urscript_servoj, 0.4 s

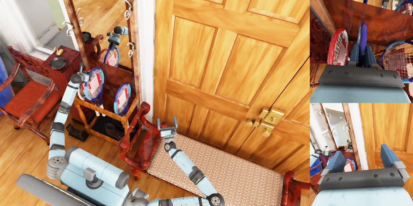R joints 114 63 -106 127 -29 -38 -55, 580 -216 1151, 78 50 37, 54 -84 0, 94. L joints 56 42 -15 77 -137 70 2, 801 560 990, 84 0 -55, 0 -100 0, 17. Torso joints 103. Camera -158 -450 2440, 53 23 -82, 42 -91 2
servoj([1.9842, 1.0936, -1.8491, 2.2196, -0.5030, -0.6630, -0.9556]) # right
rq_move(0) # right
servoj([0.9849, 0.7281, -0.2687, 1.3378, -2.3934, 1.2146, 0.0409]) # left
rq_move(210) # left
set_torso([0.103])

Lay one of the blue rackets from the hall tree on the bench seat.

servoj([1.9721, 1.0955, -1.8526, 2.2239, -0.5226, -0.6710, -0.9470]) # right
servoj([0.9717, 0.7294, -0.2657, 1.3436, -2.3946, 1.2031, 0.0423]) # left
rq_move(254) # left
set_torso([0.118])
